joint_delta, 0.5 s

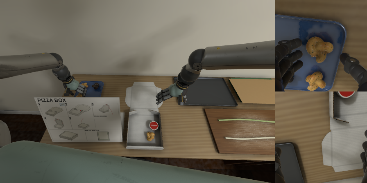R joints 105 29 -126 105 -54 7 67, 505 -131 162, 0 10 -99, -12 99 10, 126, tips 0 -82 141, 23 81 143, 0 81 143, -23 81 143. L joints 86 56 -123 70 -55 9 25, 532 510 52, 1 0 -100, -14 99 0, 68, tips 0 44 145, 23 -42 147, 0 -42 147, -23 -42 147. Torso joints 932. Base. Head 9 54. Camera 129 12 748, 57 9 -82, 15 -99 0

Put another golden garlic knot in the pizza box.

R499498500498500501500500t500500500i500500500m500500500r500500500 L459475497460537511491501t500500500i500500500m500500500r500500500 B500500500
